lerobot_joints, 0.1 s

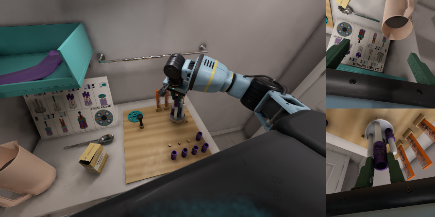R joints 80 40 -71 90 61 -99 99, 531 -282 210, 16 -21 -96, 81 59 1, 26. L joints 95 76 -52 131 -88 103 -127, 355 348 431, 42 0 -91, 0 100 0, 110. Torso joints 515. Base. Camera 90 -30 642, 65 -26 -71, -37 -93 0
{"right_j1.pos": 80.0, "right_j2.pos": 40.0, "right_j3.pos": -71.3, "right_j4.pos": 90.4, "right_j5.pos": 61.0, "right_j6.pos": -99.1, "right_j7.pos": 99.0, "right_grip.pos": 23, "left_j1.pos": 95.4, "left_j2.pos": 75.8, "left_j3.pos": -52.0, "left_j4.pos": 130.7, "left_j5.pos": -87.6, "left_j6.pos": 102.7, "left_j7.pos": -127.0, "left_grip.pos": 100, "t1.pos": 515.3, "forward.pos": 0.0, "left.pos": 0.0, "turn_left.pos": 0.0}

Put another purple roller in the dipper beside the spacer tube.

{"right_j1.pos": 79.0, "right_j2.pos": 40.2, "right_j3.pos": -73.5, "right_j4.pos": 90.1, "right_j5.pos": 60.4, "right_j6.pos": -96.1, "right_j7.pos": 99.8, "right_grip.pos": 19, "left_j1.pos": 95.5, "left_j2.pos": 75.8, "left_j3.pos": -51.9, "left_j4.pos": 130.7, "left_j5.pos": -87.6, "left_j6.pos": 102.8, "left_j7.pos": -127.0, "left_grip.pos": 100, "t1.pos": 515.2, "forward.pos": 0.0, "left.pos": 0.2, "turn_left.pos": 0.0}
